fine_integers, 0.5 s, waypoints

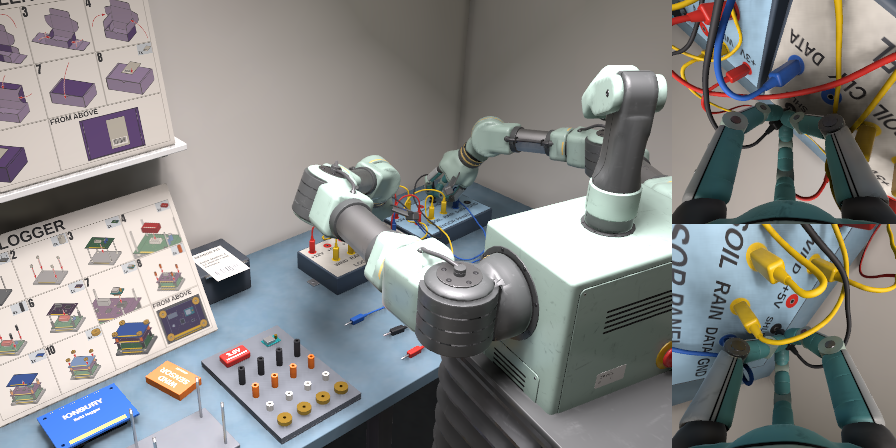R 775 -240 76, 58 16 -80, 78 17 60, 2, tips 0 -4 142, 11 3 146, -11 3 146. L 727 -35 69, 59 -28 -76, -74 20 -64, 3, tips 0 4 142, 11 -3 145, -11 -4 146. Base. Camera -603 701 910, 78 -38 -49, -44 -90 0
77521,-24024,7551,16633,20888,7185,199,0,-391,14214,1098,263,14580,-1134,322,14566,72722,-3519,6870,-15832,21566,-8716,264,0,435,14238,1124,-308,14470,-1135,-375,14572,0,0,0

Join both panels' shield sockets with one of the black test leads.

77489,-23944,7344,16660,20939,7133,2161,0,1511,12813,-2401,-1336,11480,2367,-1377,11565,72673,-3511,6795,-15855,21605,-8668,2036,0,-1589,12853,-2180,1273,11675,2360,1393,11594,7,-3,0
